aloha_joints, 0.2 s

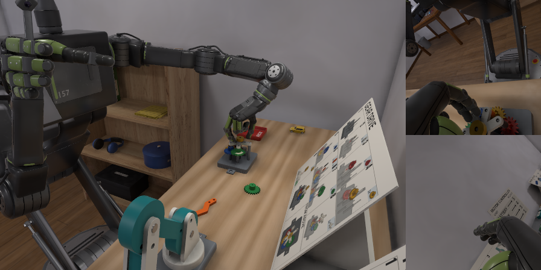R joints 40 10 -6 132 -17 -79 92, 538 -247 428, 95 32 -2, 32 -92 23, 96, tips 15 -12 123, 21 106 124, 4 106 125, -13 107 122, -28 104 102. L joints 81 37 -79 51 113 -108 -117, 509 282 97, 0 0 -100, 73 69 0, 36, tips 15 -21 124, 24 -72 126, 6 -72 125, -10 -40 66, -21 -39 59. Torso joints 381. Base. Camera 878 -458 491, -52 74 -43, 82 57 -1
[1.412, 0.641, -1.383, 0.895, 1.972, -1.891, -2.050, 0.38, 0.015, -0.021, 0.124, 0.024, -0.072, 0.126, 0.006, -0.072, 0.125, -0.010, -0.040, 0.066, -0.021, -0.039, 0.059, 0.705, 0.178, -0.103, 2.310, -0.294, -1.376, 1.604, 1.00, 0.015, -0.012, 0.123, 0.021, 0.106, 0.124, 0.004, 0.106, 0.125, -0.013, 0.107, 0.122, -0.028, 0.104, 0.102, 0.381, 0.000, 0.000, 0.000]

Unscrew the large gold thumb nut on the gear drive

[1.412, 0.642, -1.383, 0.896, 1.972, -1.891, -2.050, 0.24, 0.015, -0.027, 0.123, 0.024, -0.069, 0.125, 0.006, -0.069, 0.124, -0.010, -0.041, 0.066, -0.021, -0.039, 0.059, 0.705, 0.178, -0.104, 2.310, -0.294, -1.376, 1.604, 1.00, 0.015, -0.012, 0.123, 0.021, 0.106, 0.124, 0.004, 0.106, 0.125, -0.013, 0.107, 0.122, -0.028, 0.104, 0.102, 0.381, 0.000, 0.000, 0.000]
